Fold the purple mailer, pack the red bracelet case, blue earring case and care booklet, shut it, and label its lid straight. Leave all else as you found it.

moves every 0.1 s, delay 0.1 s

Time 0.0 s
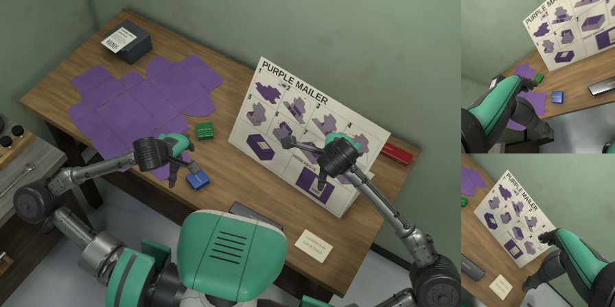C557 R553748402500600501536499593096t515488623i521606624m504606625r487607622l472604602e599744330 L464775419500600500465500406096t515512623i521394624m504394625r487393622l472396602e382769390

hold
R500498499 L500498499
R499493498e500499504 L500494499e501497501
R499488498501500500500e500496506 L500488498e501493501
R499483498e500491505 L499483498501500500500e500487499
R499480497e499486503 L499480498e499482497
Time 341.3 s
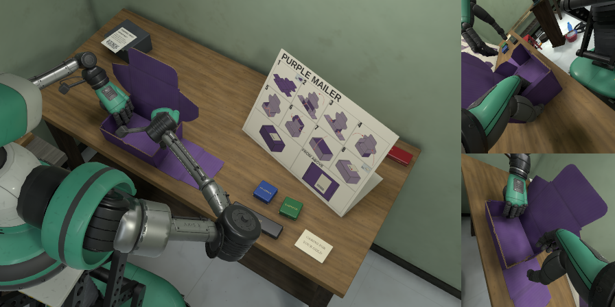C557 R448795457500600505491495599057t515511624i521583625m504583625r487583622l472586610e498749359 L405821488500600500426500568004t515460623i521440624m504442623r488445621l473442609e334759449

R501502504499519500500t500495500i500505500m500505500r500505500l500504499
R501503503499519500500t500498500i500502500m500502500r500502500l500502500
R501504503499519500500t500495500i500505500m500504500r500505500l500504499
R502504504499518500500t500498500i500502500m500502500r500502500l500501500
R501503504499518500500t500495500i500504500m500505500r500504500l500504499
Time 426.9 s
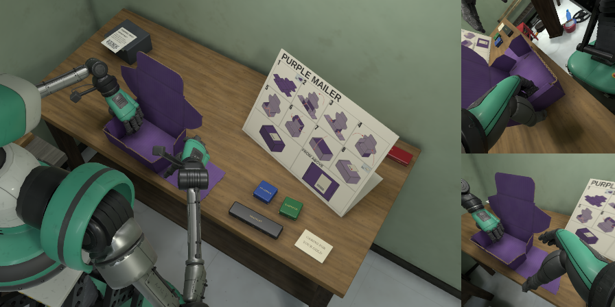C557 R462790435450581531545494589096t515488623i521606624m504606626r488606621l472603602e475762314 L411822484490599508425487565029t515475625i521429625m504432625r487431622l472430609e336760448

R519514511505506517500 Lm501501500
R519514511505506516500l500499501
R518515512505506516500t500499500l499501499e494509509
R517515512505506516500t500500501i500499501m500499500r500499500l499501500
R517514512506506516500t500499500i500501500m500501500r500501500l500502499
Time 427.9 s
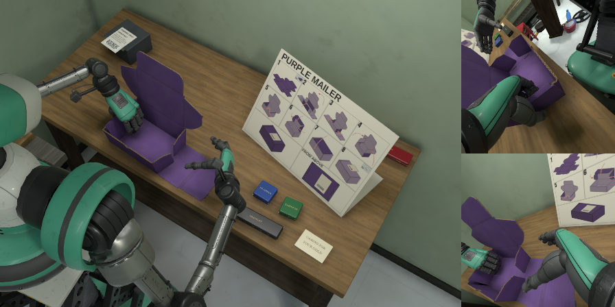C557 R477801446426541553560507579096t515487623i521605624m504607626r488607621l472605602e469770322 L411822484490599508425487565029t515475625i521429625m504432626r487431622l472430609e336760448

hold
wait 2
Lm500501500
Ri500503499
Rt500494498i500510496m500504498r500502500 Lm500502500
Rt500486492i500513492m500513492r500508496l499504497
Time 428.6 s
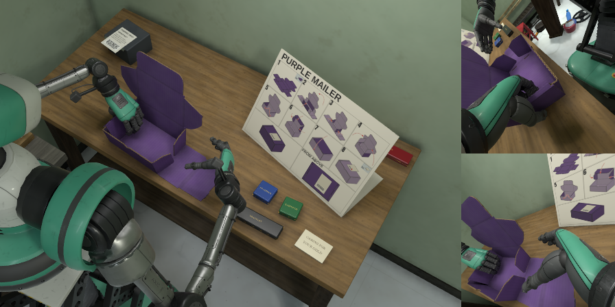C557 R477801446426541553560507579096t515487623i521605624m504607626r488607621l472605602e470770322 L411822484490599508425487565030t515475625i521429625m504431625r487431622l472430609e337760448

Rt501480487i500518487m500515489r500514491l498512491 Li501496501
Rt500483487i500516487m500515489r500515489l499515488
Ri500512490m500512490r500515488l498516485 Lm501501500
Rr500510491
Rt497499498l499506493 Li500496501
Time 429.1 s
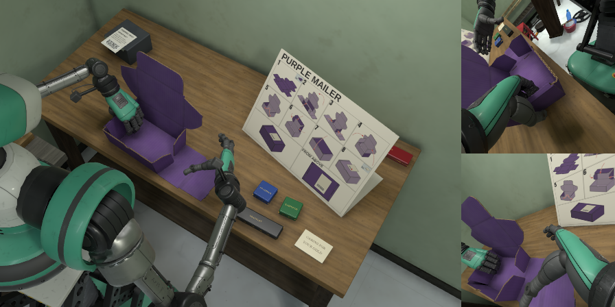C557 R477801446426541553560507579096t515465608i521628609m504626612r488625609l471619590e470770322 L411822484490599508425487565029t515475625i522429625m504432625r487431622l472430609e337760448

Rm500502499
R498502503502500501500t501502500i500498501m500500501r500498502l501499501
R494506507504500503500t502509506i500494504m500497502
R491508509505500504500t502504504i500495504m500495504r500496504l501496504
R490509510506500504500r500496503 Li499496501m499501500
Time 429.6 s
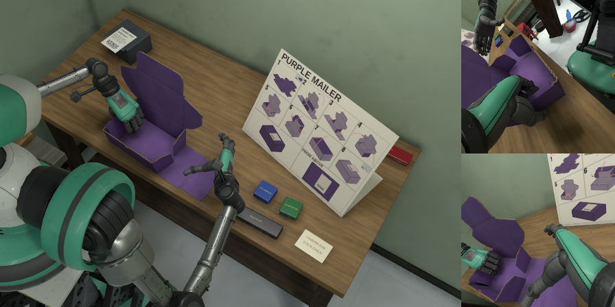C557 R476802447425538554560506580096t515467608i521627608m504629609r488629606l470623585e468771323 L411822484490599508425487565029t515475625i521429625m505432625r487431622l472430609e337760448

R491509510506501504500t500500501i500497503m500496504r500495504l501498502 Lm499501499
R491509510506501504500t500501502i500497503m500496503r500496503 Li499496500
R491509510506500504500t500503502i500496503m500495504r500496504l500500501
R491509510506500504500t500503502i500496503m500496503r500496503l500499501
R490508511506501504500t500503502i500496504m500495504r500495504l501497503 Li500497501
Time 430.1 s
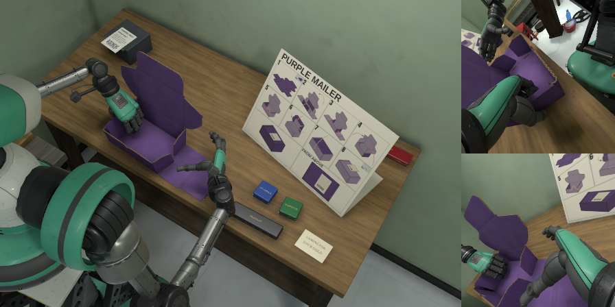C557 R471806452423526558560502580096t515470613i521622614m504622615r488622611l471621588e458777330 L411822484490599508425487565029t515475625i521429625m504432625r487431622l472430609e336760448

R488509511505501504500i500496503m500496503l501497503
R486507512504500503500t500502501i500496502m500497502r500497502
R484504513502500502500t500503502i500497501l500497503
R483503514t500503502l500497503
R483502513t500505503m500498501l500497503e498502506 Li500497502m500502501
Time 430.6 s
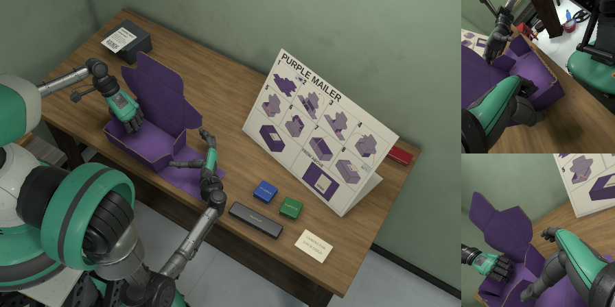C557 R464810458422516560561499580096t515475616i521615618m504616619r488617616l472617592e450781338 L411822484490599508425487565029t515475625i521429625m504432625r487431622l472430609e336760448

R485501511499500501500t500512505i500494503m500495502l500498502e503500502
R489499508497500502500t500501500i500500501m500501500
R494497504495500504500t500494496i500505497m500505497r500503498l500502498
R499494499491500506500t498491496
R499493496489500507500t499492496i500506496m500505496r500505497l500504496 Lm501500499
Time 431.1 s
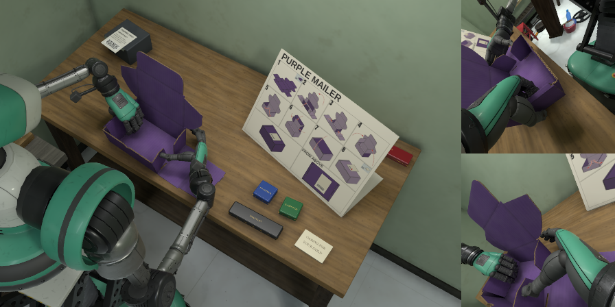C557 R457809463421515559560504580096t515479618i521615619m504616620r488617615l472614595e452781339 L411822484490599508425487565029t515475625i521430626m504432626r487431622l472430609e336760448

R495493498490500507500t501496497 Li500496500
R489495501493500506500t501499499i500502499r500502499
R484497503496500503500
R485499501t500501501i500499501r500497502l499500500
R492500498t500508504i500494503m500497501
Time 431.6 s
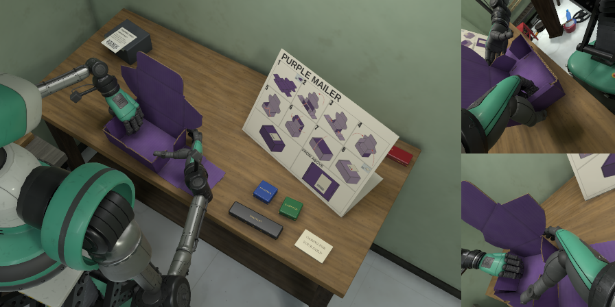C557 R453806462419515557559522578096t515473614i521621615m504621616r488622612l472616594e460778334 L411822484490599508425487565029t515475625i521429625m505432625r487431622l472430609e336760448

R498501497t500502502i500498501m500498502
Rt500506502i500495502m500499500r500498501l500498502
Rt501515505i500490504m500497501r500497501
R500501501500500500500t501524507i500485506m500494501r500495502 Lm499501500
Rt501518505i500489504m500495501r500497501
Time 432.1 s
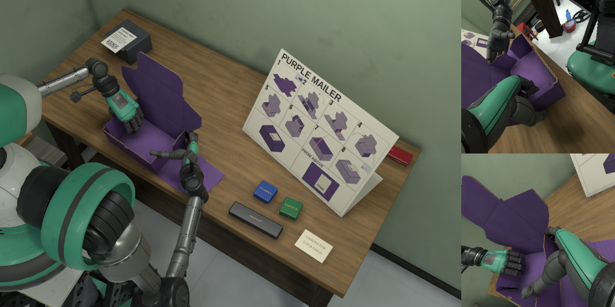C557 R451806461419516557559522578096t515483619i521617617m504619617r488619614l472613596e460778333 L411822484490599508425487565029t515475625i521430625m505432625r487431622l472430609e336760448

Rt500484494i500506498m500502500r499502499l500503497
R498500501i500510496m500504500
Ri500510496
Rr500501500
hold
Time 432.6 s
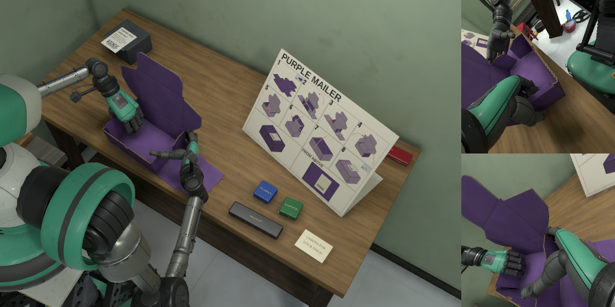C557 R451806461420516557559521578096t515477617i521620615m504618618r487619614l473613596e459778333 L411822484490599508425487565029t515475625i521430625m504432625r487431622l472430609e336760448

Rt500497498i500502498m500503498r500502498l499504497
R499500502i500500499 Li500496502
R498499503499500501500t500495497i500501498m500505497r500505496l499504496
Rl499505495 Lm501500499
R499499502 Li500495501
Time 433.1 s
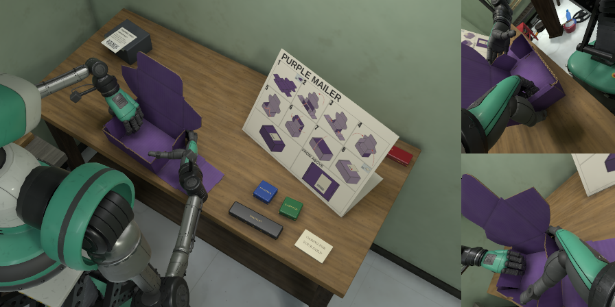C557 R450806461419515557559522577096t515471613i521622613m504623615r487623611l472616594e460778333 L411822484490599508425487565029t515475625i521430626m504432625r487431622l472430609e336760448

hold
Lm500501500
hold
Li499495500
hold
Li499495500
hold
Li500495501
R500502500502501498500
R500506498507502494500
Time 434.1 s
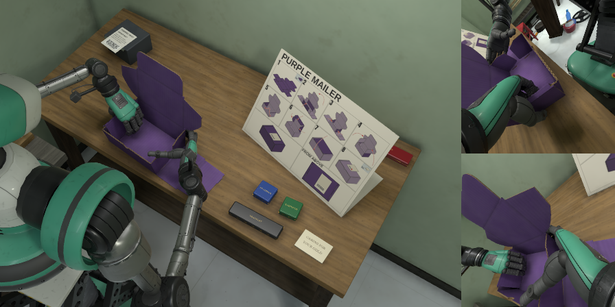C557 R450806462419515557559523577096t515470612i521623612m504624614r487625610l471619591e460778333 L411822484490599508425487565029t515475625i521429625m504431625r487431622l472430609e336760448

R499510497511502491500 Lm499501501
R499511498512501491500
R499509500509501493500t498500500e479505506
R499507500505500496500e491502503 Lm500501500
Rt491500500 Li500495502
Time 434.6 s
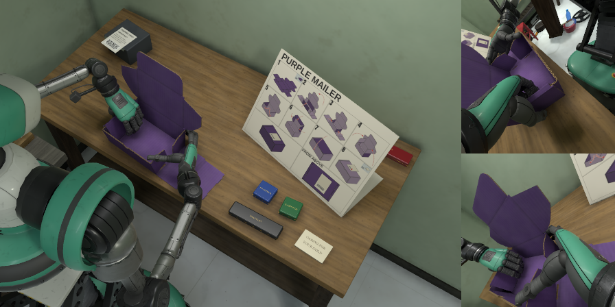C557 R450809461423515562563503578096t525469612i520623612m504624614r487625610l471619591e449781334 L411822484490599509425487565029t515475625i521429625m503432626r487431622l472430609e336760448

Rt488500500
Rt486501500i501500501
Rt484501500i501500501 Lm501501499
Rt482501500
Rt481501500
Rt480501500i502498501
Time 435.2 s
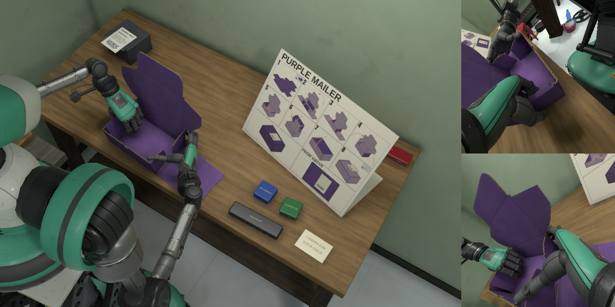C557 R450809461423515562563503578096t526469612i520624612m504624614r487625610l471619591e449781334 L411822484490599508425487565029t515475625i521430626m504432625r487431622l472430609e336760448

R499506500502500497500t478501499
Li500494501
R499506500t486502501i501497502m500499501r500498501l501500500 Li500494500
R500506500t490506503i501496502m500498501l501500500
Rt490508505i500495503m500497501r500493505l500495504 Lm499501500
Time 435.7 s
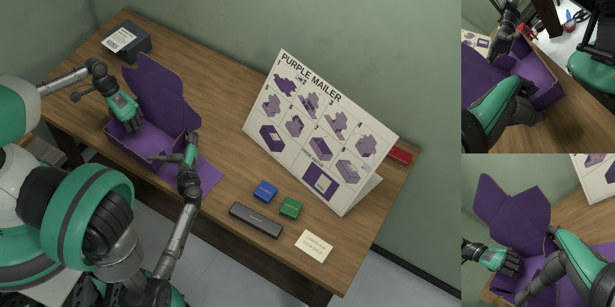C557 R450809461423515562563504578096t525469612i520623613m504624614r487624610l471619591e450780334 L411822484490599508425487565029t515475625i521429626m504432625r487431622l472430609e336760448

Rt490505503i500497502m500498500
Rl500497503
Rt488501501i500497502m500499501r500498502l500499501
R499505500t488502501l500499501
Rt488503501i501495502m500498501r500498502l500498502
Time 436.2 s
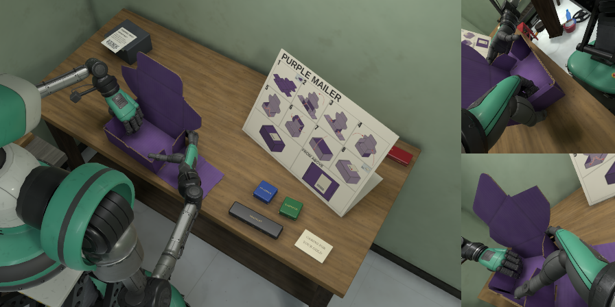C557 R450809461423516562563502578096t528475616i520621614m504621615r487617615l472614595e449781334 L411822484490599508425487565029t515475625i521429625m503432625r487431622l472430609e336760448

Rt487503502i501495503m500498502r500497502l500498502 Lm501500500
R499505499t487503502m500498502 Li500495502
Ri500496503
Rt487503502i500495503m500498501r500498501l500498501
Rt487503502m500498501
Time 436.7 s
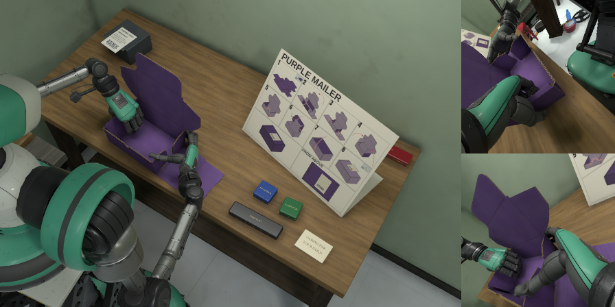C557 R451809461423516562563502578096t529478617i521619616m504618618r487614618l472612597e449781334 L411822484490599508425487565029t515475625i521430626m504432625r487431622l472430609e336760448

Rt487503502i500495503m500498501r500498501l500498501
Ri500495502m500498501r500498501l500499501
Rl500499501
Rt488500501i500497502l500499501 Lm499501500
Rt488499499i500498501
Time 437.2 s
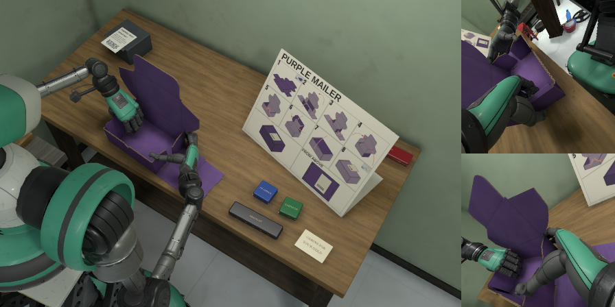C557 R451809461423516562563502578096t528480618i521615618m504615619r487611619l472609599e449781334 L411822484490599508425487565029t515475625i521430626m504431625r487431622l472430609e336760448

Ri500498501
Rt487499499m500501500 Li500494500
hold
Ri500499501 Lm500500499
hold
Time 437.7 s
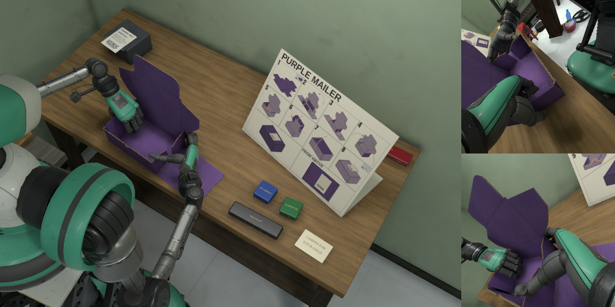C557 R451809461423516562563502577096t528478617i521616618m504616619r487611619l472608600e449781334 L411822484490599508425487565029t515475625i521429625m503432625r487431622l472430609e336760448

Rt488499500 Lm501500499
Ri500498501r500502499l500503498 Lm501501500
Rt486501501i500497501r500503498
Rt486504503i500495502m500499500r500499501l500499501 Li500495502
Rt487508504i500493503m500498501
Rt488510504i500493503
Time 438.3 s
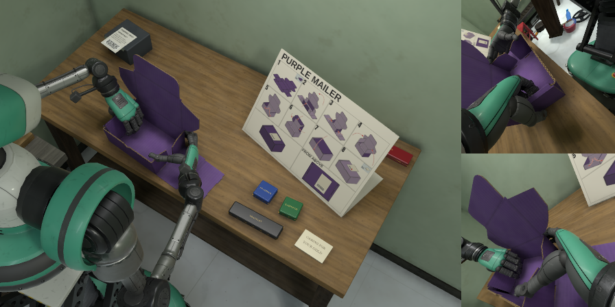C557 R451809461423516562563502577096t528478617i521616618m504616619r487613618l472610598e449781334 L411822484490599508425487565030t515475625i521429625m504431625r487431622l472430609e336760448

R498504500m500498501
Rt488506502i499494503r500499500l500499501
R498504500 Lm500502500
Rt489504501i500494503m500498501r500498501l500498501
R497505500t489504501i500494502m500497501r500498501l500498501
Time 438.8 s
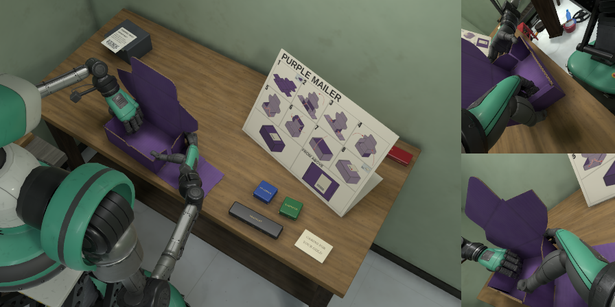C557 R451809460423516562563501577096t526487621i521612620m504613621r488610620l472607600e449781334 L411822484490599508425487565029t515475625i521430626m504431625r487431622l472430609e336760448

R497505500i500494502m500497501r500497502l500498501
Rt489500500i500496502m500499501r500498501 Li499494501m499501500
Rt489497499i500498501
Rt489496499i500499501m500501500
Rt489495499m500501500
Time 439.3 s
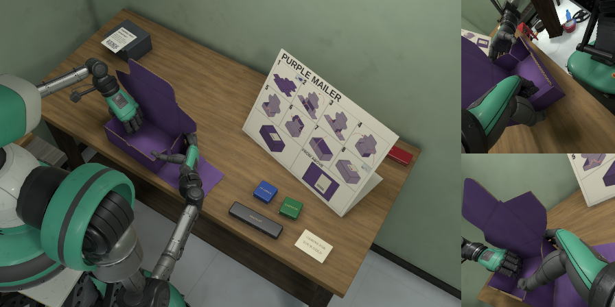C557 R451809460423515562563501577096t526489621i521610621m504611622r488608621l472605602e448781334 L411822484490599508425487565029t515475625i521430626m503432626r487431622l472430609e336760448

Ri500499501
Rt488497499m500501500
Ri500498500
Rt488498499 Li500493501m501501500
Lm501501500
